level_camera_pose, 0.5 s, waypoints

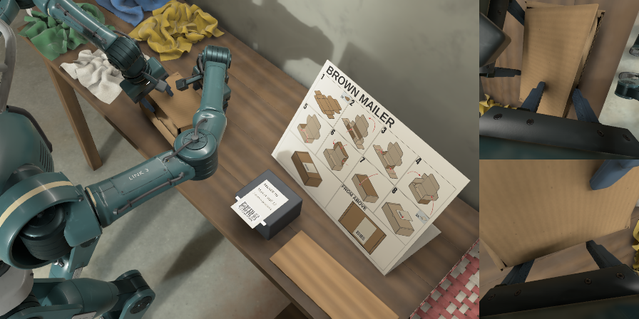R -90 1043 947, -16 96 22, -59 -27 77, 100. L -215 999 914, 26 95 19, -76 32 -57, 54. Base. Camera 1094, 0 81 58, 100 0 0
R477761487484596522441473577100 L446750479526595519424532443054 B500500500

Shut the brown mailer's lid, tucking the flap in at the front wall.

R478761487 L445752478514599510420517442062
